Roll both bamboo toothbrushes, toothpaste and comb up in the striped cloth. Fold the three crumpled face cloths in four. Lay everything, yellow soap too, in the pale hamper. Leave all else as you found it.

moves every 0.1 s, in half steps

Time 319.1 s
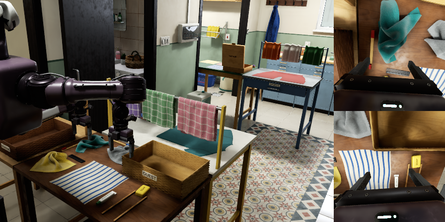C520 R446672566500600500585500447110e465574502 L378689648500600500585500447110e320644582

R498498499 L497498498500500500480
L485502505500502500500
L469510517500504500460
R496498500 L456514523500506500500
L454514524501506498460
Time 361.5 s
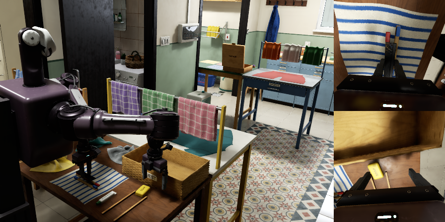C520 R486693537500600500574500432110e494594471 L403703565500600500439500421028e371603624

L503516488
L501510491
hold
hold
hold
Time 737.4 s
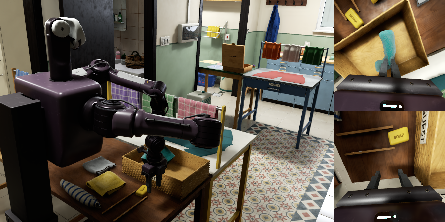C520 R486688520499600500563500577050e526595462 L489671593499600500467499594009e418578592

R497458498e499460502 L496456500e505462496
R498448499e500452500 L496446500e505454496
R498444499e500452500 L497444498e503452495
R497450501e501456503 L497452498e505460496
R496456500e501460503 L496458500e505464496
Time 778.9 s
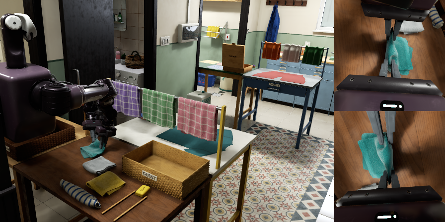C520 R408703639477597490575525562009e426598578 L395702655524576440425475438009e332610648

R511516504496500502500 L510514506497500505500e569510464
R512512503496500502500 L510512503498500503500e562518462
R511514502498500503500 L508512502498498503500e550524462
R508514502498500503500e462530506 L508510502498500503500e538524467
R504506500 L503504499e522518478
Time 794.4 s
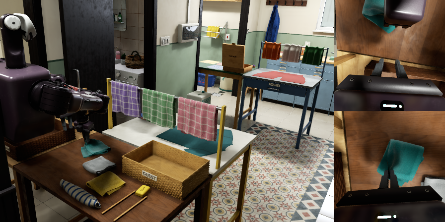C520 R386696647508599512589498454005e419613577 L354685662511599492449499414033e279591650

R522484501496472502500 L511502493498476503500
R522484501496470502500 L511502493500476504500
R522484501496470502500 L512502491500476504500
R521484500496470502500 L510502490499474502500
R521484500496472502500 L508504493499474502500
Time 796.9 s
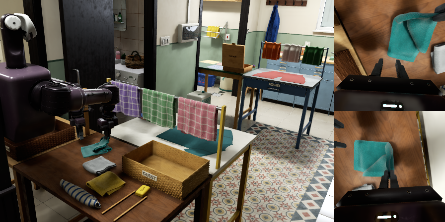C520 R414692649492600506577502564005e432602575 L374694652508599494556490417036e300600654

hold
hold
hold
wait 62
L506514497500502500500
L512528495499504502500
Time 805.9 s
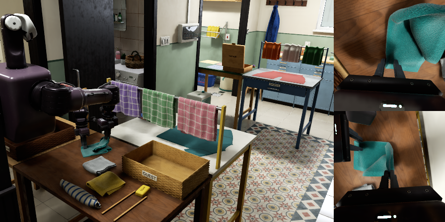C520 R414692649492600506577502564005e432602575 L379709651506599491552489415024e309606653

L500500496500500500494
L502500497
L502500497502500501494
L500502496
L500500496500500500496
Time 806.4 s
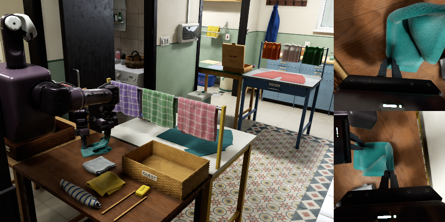C520 R414692649492600506577502564005e432602575 L380710650506599491552490415013e310607653

L500500496
L500502496500500500497
hold
hold
hold
L499502497500500500497
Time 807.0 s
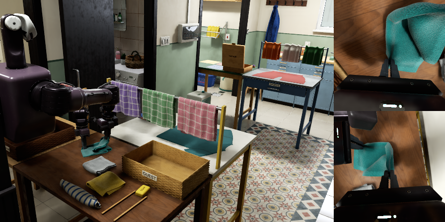C520 R414692649492600506577502564005e432602575 L380710650506599491552489415005e310607653

L499502497500500500504
hold
hold
hold
hold
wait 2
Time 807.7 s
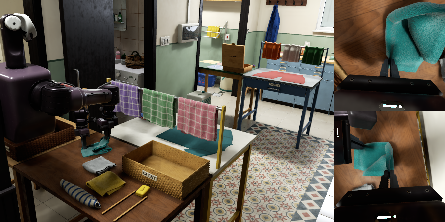C520 R414692649492600506577502564005e432602575 L380710650506599491552489415005e310607653

R500492496500498500500 L499484502503504502500
R501484494 L497466505506510501500
R500482493501498498500 L498458508505514499500
R500482493501496498500 L500456507505514499500
R500482493 L499456506504514500500
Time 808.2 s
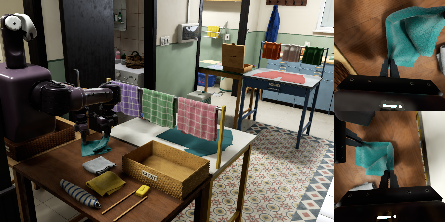C520 R414690648493600506576502565005e433600574 L380703652506600494545492411005e308603654

R500482493500496500500e498486503 L499458509504514500500
R500484493498496499500e494478506 L497464510504520500500
R501484491499496497500e497480505 L493468512504526500500e501478503
R499482490499494497500e498484499 L490470513503530502500
R500482488498494499500e497484501 L493470512502530501500
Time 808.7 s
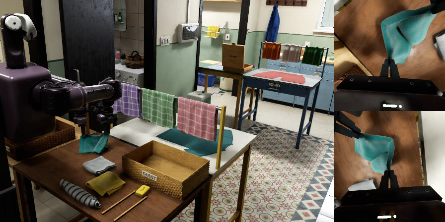C520 R414685647494600505573501568005e434595574 L378692655504600497524496403005e306596655

R500484488498494499500e496482502 L491474511502530501500
R501482491501494498500e501480503 L490472513503530499500
R499482490501494498500e501480503 L493472512503530499500
R500484488498494499500e495482504 L493470512503530502500
R499482490498494499500e494484503 L491472511503530502500
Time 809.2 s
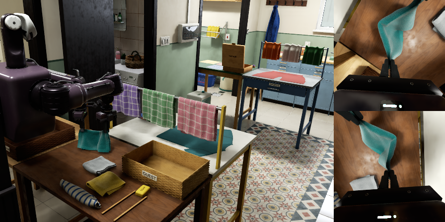C520 R414681645495600504569501572005e436589574 L376685660503600498495498400005e304591656

R499482490499494497500e498484503 L492472514502530501500e501476503
R498482487499494497500 L489474519502530501500e502462501
R496484486498494499500 L489476523502530501500e502468501
R496486486499496497500 L486480524502532501500
R495486488498496496500 L487480527503532502500
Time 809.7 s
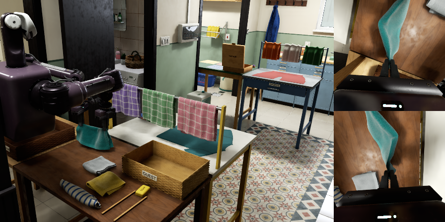C520 R413676643497600502566500575005e436585573 L373678666502600499466499406005e303584655

R495486488498494496500e494486503 L485480526503530502500
R496484486499494497500e492480502 L485478526502530501500e501478498
R495482485498494499500e494480503 L485476526502532501500e505466496
R496484486498496499500e491482504 L489476523503530502500e504472498
R499492490498498499500 L493488512502518501500
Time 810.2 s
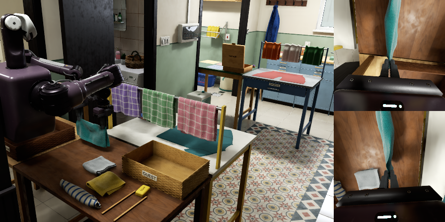C520 R412672640499600500562500578005e436579573 L369673674500600501440501420005e302578655

hold
hold
hold
hold
hold
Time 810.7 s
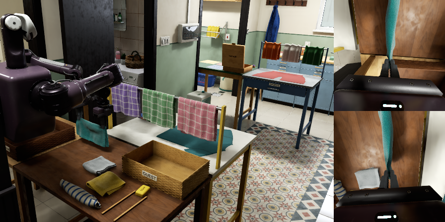C520 R412672640499600500562500578005e435579573 L369673675500600500438500421005e301578655

hold
hold
hold
hold
hold
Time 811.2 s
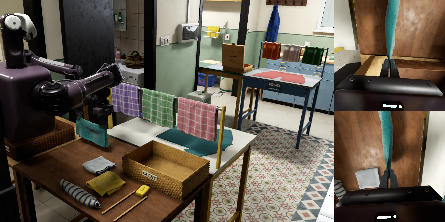C520 R412672640499600500562500578005e435579573 L369673674500600500439501421005e301578655

hold
hold
hold
hold
hold
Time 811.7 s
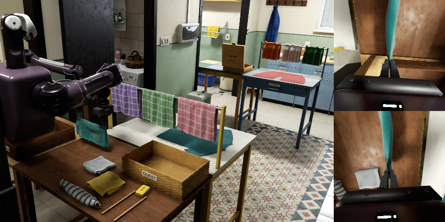C520 R412672640499600500562500578005e435579573 L369673674500600500439501421005e301578655

hold
hold
hold
R496514491502498497500 L498512492501502498500
R492530486505498496500 L494528487504502498500
R490538485 L492536486
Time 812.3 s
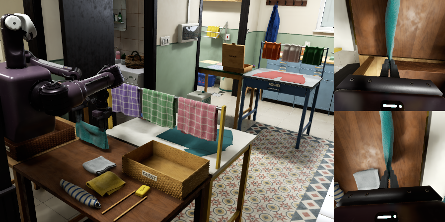C520 R411677639501600502562498579005e436580573 L368677673501600502438502422005e300579655

R490534485504500498500 L492532486504500498500
R487524479505500496500 L487522479505500496500
R483514474505500496500 L483512474505500496500
R479508472506498497500 L479508472505500496500
R478508471506498497500 L479508472505500496500
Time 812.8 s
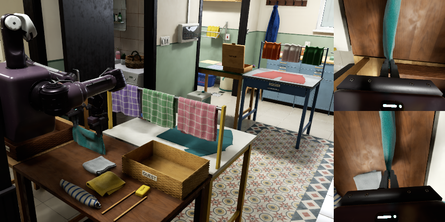C520 R406682633504600506561492579005e439584571 L363682667505600506439507421005e294582654

R480508470505500496500 L479508472505502496500
R482510471505500496500 L481508473505502496500
R483514474505500496500 L481512473506500497500e480500495
R483516474505500496500e495506504 L482516476506500497500
R481518473506500494500e495506504 L482518476505500496504
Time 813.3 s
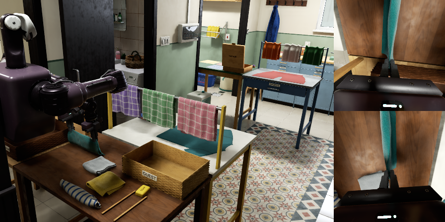C520 R401686626509599511561486578005e441585570 L358686661508599511438513422005e287583653

R480518475507500495500e495508504 L481518473506500494500
R481518473507500495500 L481518473507500495500
R483516474507500495500 L482516476507500495500
R484520477505500496500 L484520477505500496500
R486524480505500496500 L485524478505500496500
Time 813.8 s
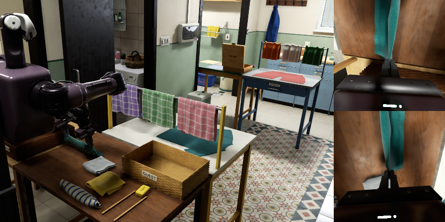C520 R396692620513598516560479577005e440588571 L353692654513598516439520423005e281586651

R486524480505500496500 L486524480505500496500
R488524481505500496500 L486524480505500496500e481522493
R486524480505500496500 L488522481506500497500e482528492
R485524478506500497500 L486522480506500497500
R488524481506500497500 L488524481506500494500
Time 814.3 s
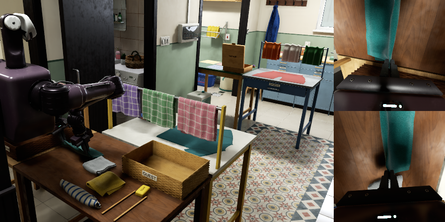C520 R392699615516596521560473576005e437593572 L349699650516597521440526424004e276592649

R489528482505500496500 L488528481506500494500
R489528482506500494500 L488528484506500497500
R488528484506500497500 L488526484505500496500e487520490
R489528482504500498500 L489526482e487522490
R489524482 L488524484e496514495
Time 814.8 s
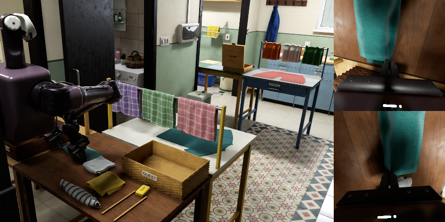C520 R389708611520595524559469575005e434599574 L346707645519595524441530425004e272597646

R494514490 L493514492503500499500
L499504495
R501502498
hold
R501502498500500500510 L500500500499500502510
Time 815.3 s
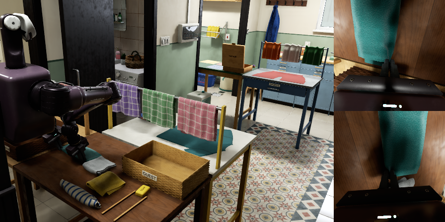C520 R389708611520595525559468575005e433600574 L345709645519595525441531425005e272597646

R503502499500500500504 L502500501500500500505
R504500500500500500512 L504498500500500500513
R503500502 L502498501
R503498502500500500518 L503498502500500500522
R503498499 L503498502
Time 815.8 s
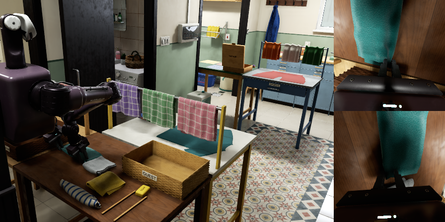C520 R389709611520595525559468575026e433600574 L346709646519595524441531425019e272597646

R503496499 L504496500
hold
R501498498
hold
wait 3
R497482494e501486503 L495482493
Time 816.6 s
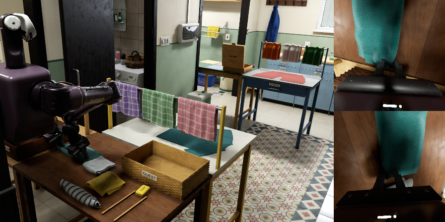C520 R390708612520595525559468575026e433600574 L346708646519595524441531425027e273597647

R493464489500500500503e502474504 L493464489501500498500
R491458488 L491458488
R491462488500502500500 L494462487500502500503
R491470492499510506500 L510472499498512503500
R491480499497518510505 L526480511494522506504
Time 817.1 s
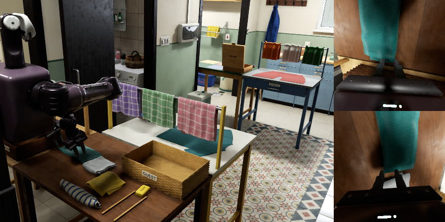C520 R387698609518596523563471572031e435595574 L346699645520595522436530429028e268594644

R492484502496522511500 L534484517491524508500
R489484503496524511500 L533484515489524507500
R488484500496524511500 L531482514490526506500
R487484499496524511500 L530482513490526506500
R487484499496524511500 L531482514492524507500
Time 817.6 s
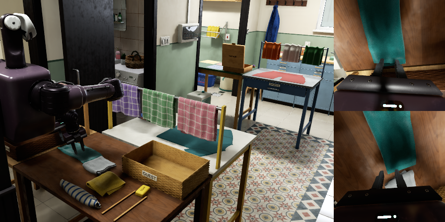C520 R384694611512598515581481556031e436596573 L355694649517598508419519444031e276592649

R488484500496524511503e506498497 L533482515492524507504
R490484501496524511500e502484501 L532484516492526507500
R489484503498524511504e498478503 L531484514492526507505
R487490506499526509500e495490504 L529488505492528507500e554488515
R483496509500528507506 L528494500494528506500
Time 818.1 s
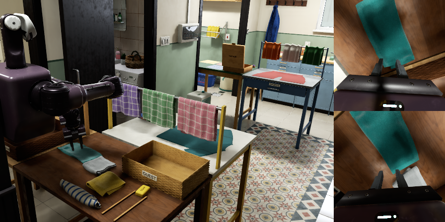C520 R380691612506599511593491535037e436593573 L364691653511599496407509466036e289589653

R481498512501528505500 L527498497497528505500
R483498513503528506500 L525500496497530505500
R484498512503530506500 L525498496497530505500
R484500512501530505500 L525498496497530505503
R485500514501530505500 L527498497498530503500
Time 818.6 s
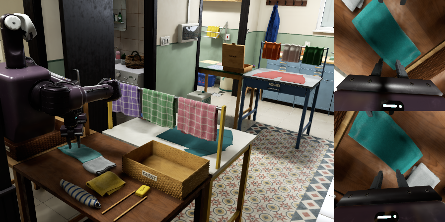C520 R376691617503599511600496507037e433597575 L371691653504599490400504494036e301588655

R483498513503530506503 L526500499498528503505
R484498512504528505500 L524500498497528505500
R484498512502528504500 L525498496497530505500
R485502514501530503500 L521500491498532503500
R488504516501532503500 L515504486500532500500e537490496
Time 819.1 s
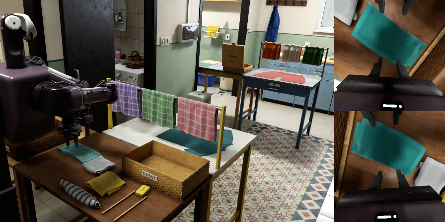C520 R371692621503599512598500478040e429600576 L378692652497599487403500523041e314587655

R490506517502534501500 L514504485501532498500e534490494
R490506517500534500500e472506512 L513504486500534500500e533498496
R490504517500532500500e471508511 L511506485502534501500
R491502520503532499503e474540501 L514504485500532500500
R491506516502532501500e474578489 L512506484500534500500
